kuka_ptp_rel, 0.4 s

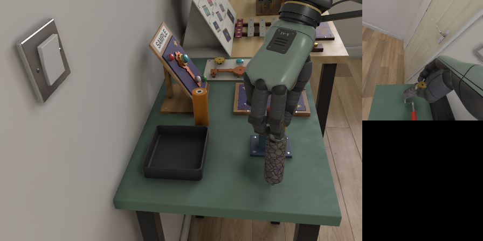R joints 6 13 98 31 -89 -53, 601 56 167, 1 0 -100, 62 78 0, 16, tips 20 39 148, 30 74 149, 7 74 149, -13 52 67. Torso joints 782. Base. Camera 688 538 530, 13 -80 -58, -99 -9 -10

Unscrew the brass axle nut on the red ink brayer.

PTP_REL {A1 0.10, A2 11.65, A3 -17.78, A4 6.48, A5 -16.33, A6 -32.64}
GRIP(2.4)
SET_thumb({thumb_x -0.3, thumb_y -15.2, thumb_z 5.5})
SET_index({index_x 1.1, index_y 7.9, index_z 2.8})
SET_middle({middle_x -0.6, middle_y 7.8, middle_z 3.7})
